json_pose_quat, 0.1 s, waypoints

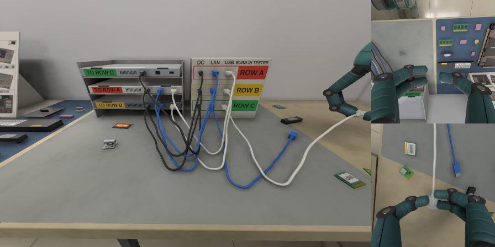R 419 -346 81, 4 -6 -100, 90 44 1, 9, tips 0 -15 129, 12 9 129, -12 13 131. L 399 360 243, 10 -1 -100, 10 100 0, 19, tips 0 19 129, 12 -18 131, -12 -17 130. Base. Head 0 29. Camera 193 0 190, 88 0 -48, 0 -100 0
{"right": {"position": [0.419, -0.346, 0.081], "rotation": [0.035, 0.531, 0.847, -0.013], "gripper": 0.009, "thumb": [0.000, -0.015, 0.129], "index": [0.012, 0.009, 0.129], "middle": [-0.012, 0.013, 0.131]}, "left": {"position": [0.399, 0.360, 0.243], "rotation": [0.048, 0.049, 0.998, -0.004], "gripper": 0.019, "thumb": [0.000, 0.019, 0.129], "index": [0.012, -0.018, 0.131], "middle": [-0.012, -0.017, 0.130]}, "base": [0.000, 0.000, 0.000], "head": [-0.001, 0.500]}

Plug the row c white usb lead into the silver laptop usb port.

{"right": {"position": [0.420, -0.303, 0.127], "rotation": [0.034, 0.439, 0.898, -0.010], "gripper": 0.000, "thumb": [0.000, -0.005, 0.123], "index": [0.012, 0.002, 0.126], "middle": [-0.012, 0.003, 0.126]}, "left": {"gripper": 0.020, "thumb": [0.000, 0.020, 0.130]}, "base": [0.000, 0.000, -0.001], "head": [0.001, 0.500]}
